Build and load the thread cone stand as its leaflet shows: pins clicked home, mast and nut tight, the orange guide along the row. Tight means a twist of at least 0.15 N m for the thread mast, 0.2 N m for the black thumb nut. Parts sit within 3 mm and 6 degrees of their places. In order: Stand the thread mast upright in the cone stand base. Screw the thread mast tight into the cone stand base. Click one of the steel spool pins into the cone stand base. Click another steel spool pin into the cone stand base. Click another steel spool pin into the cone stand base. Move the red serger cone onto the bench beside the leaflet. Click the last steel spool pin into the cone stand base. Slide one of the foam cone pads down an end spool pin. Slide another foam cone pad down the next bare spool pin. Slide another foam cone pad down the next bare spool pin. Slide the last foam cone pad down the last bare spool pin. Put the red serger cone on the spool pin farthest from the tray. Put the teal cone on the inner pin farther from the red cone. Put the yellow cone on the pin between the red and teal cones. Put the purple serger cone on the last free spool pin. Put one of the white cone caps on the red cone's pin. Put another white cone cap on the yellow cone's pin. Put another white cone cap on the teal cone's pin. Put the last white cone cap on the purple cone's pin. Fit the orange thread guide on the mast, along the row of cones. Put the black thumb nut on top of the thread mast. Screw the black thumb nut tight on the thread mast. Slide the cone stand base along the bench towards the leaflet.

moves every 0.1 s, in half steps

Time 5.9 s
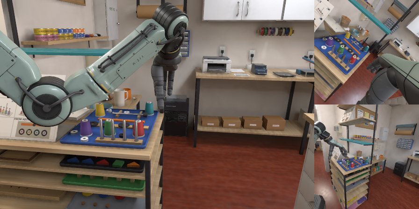C518 R498552437500600500500500600115t519487648i527625649m505626650r484626645e433538383

hold
hold
Ri501500500m501500500r500488501
Ri502500500m502500500r500451492
Ri503500500m502500500r502430465
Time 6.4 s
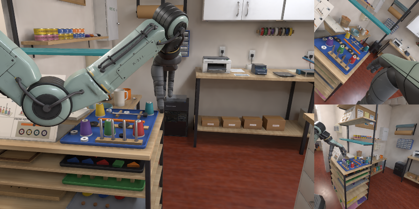C518 R498552437500600500500500600115t519487648i528625649m506626650r484605646e433538383

Rm502500500r503442438
Rr503474446
hold
Rr500500492
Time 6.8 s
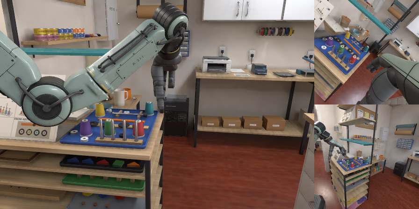C518 R498552437500600500500500600115t519487647i530625649m508626650r486548581e433538383

Ri500499500
R488502505t500504501i500494501m500496500
R471504510500498500500t500507501i500491501m500493500
R447508520t500509501i500489500m500490500
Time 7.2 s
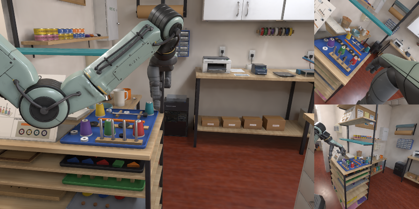C518 R494553438500600500499500600107t520493649i530617650m508620650r486548580e431540384

R428512530500496498500t500510500i500490500m500490500
R415516535500494498500t500510500i500490500m500489500
R409516538500496500500t500511500i500490500m500489500
R409516538500496500500t500511500i500489500m500489500
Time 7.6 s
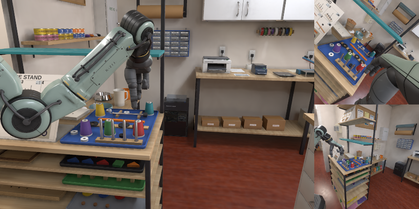C518 R474556446502600500496500600080t520506649i530603650m508606650r486548580e418547385

R409516538500496500500t500511500i500490500m500490500
R409514540500496500500t500511500i500490500m500490500
R409514540498494500500t500510500i500489500m500489500
R407514538t500510500i500495500m500489500
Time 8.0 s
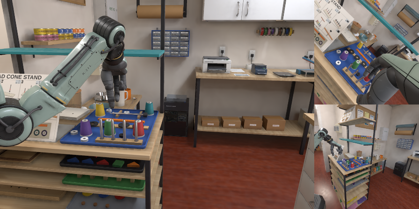C518 R457559454503600499493501600056t520518649i530591650m508594650r486548580e405552386

R407512536500496502500t500509500i500495500m500495500
R406510530t500502500m500495500
R406508526502496502500t500503500
R401508522502494502500t500503499i500497499m500497499r500500499
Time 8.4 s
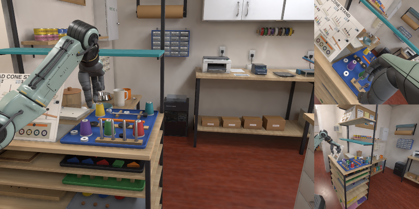C518 R433561462502600499489501599042t520525649i530586650m508586650r486548580e394556384

R401508518t501512498i500493499m500494499r500500497
R403506516502496502500t500499500i501500500m501500500r500501500
R403506512502496504500t500498501m500502501r500500501
R400506510500496504500t499495501
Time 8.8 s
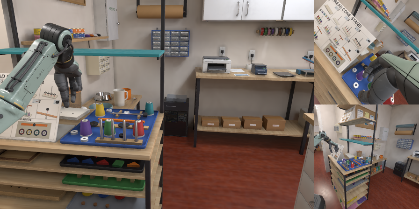C518 R410563465501600499487501599039t520527649i531585650m508585650r487548580e383558379

R400506508500496502500i500501500m500501500
R404504506502496502500
R408504505502494502500
R424504502
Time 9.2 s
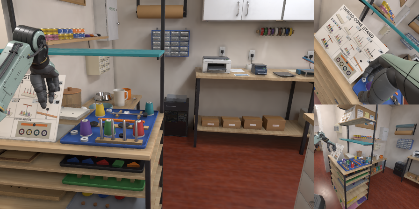C518 R389564466501600500483500599040t519527649i531585650m508586650r487548580e377559374

R448502502500498504500
R472500500500498504500
R490500501
hold
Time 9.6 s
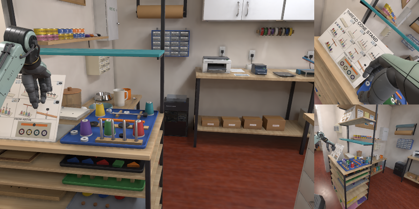C518 R384564466500600500482500598040t519527649i531585650m508586650r487548580e376559372

hold
hold
B500500499
B500500495
B500500490
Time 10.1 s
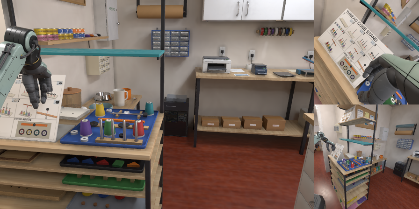C518 R384564466500600500483500599040t519527649i531585650m508586650r487548580e376559372

B500500485
B500500481
B500500476
R502500500 B500500471
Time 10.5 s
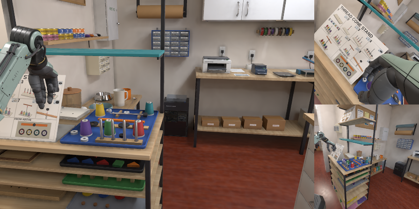C518 R391564466500600500489500599040t519527649i531585650m508586650r487548580e377559372

B500500467
B500500464
B500500459
B500500455
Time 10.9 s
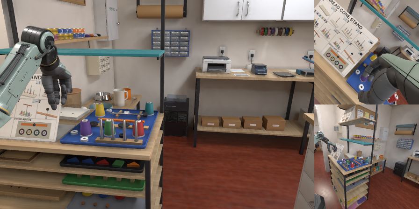C518 R405564463500600500500500600040t519527649i531585650m508586650r487548580e380559371

B500500452
B500500449
B500500445
B500500442
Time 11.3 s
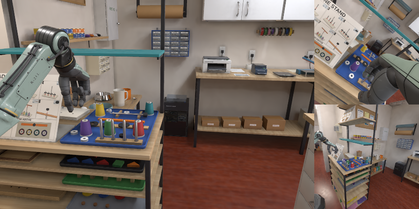C518 R424564456500600500516500599040t519527649i531585650m508586650r487548580e385559370

B500500440
B500500438
B500500436
B500500434
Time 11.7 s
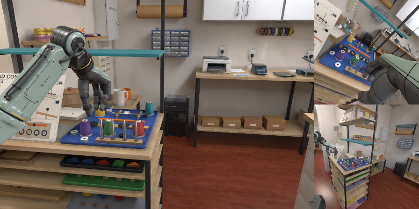C518 R444564444500600500535500594040t519527649i531585650m508586650r487548580e389559367

R502500498 B500500433
B500500432
R500500500 B500500431
B500500431
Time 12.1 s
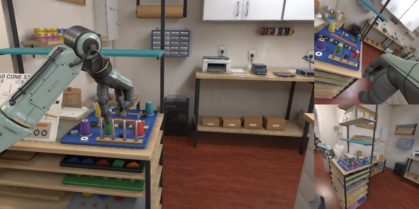C518 R464564427500600500554500584040t519527649i531585650m508586650r487548580e394559363

B500500431
B500500432
B500500432
B500500433
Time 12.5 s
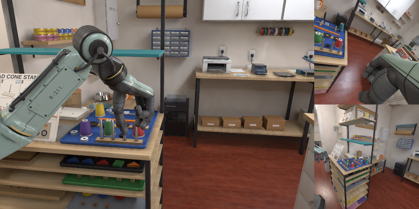C518 R480564406500600500570500571040t519527649i531585650m508586650r487548580e397559358

B500500434
B500500436
B500500438
B500500439
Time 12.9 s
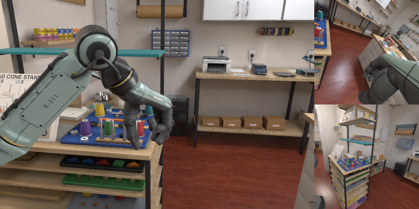C518 R490564383500600500583500555040t519527649i531585650m508586650r487548580e400559353

B500500442
B500500445
B500500448
B500500452
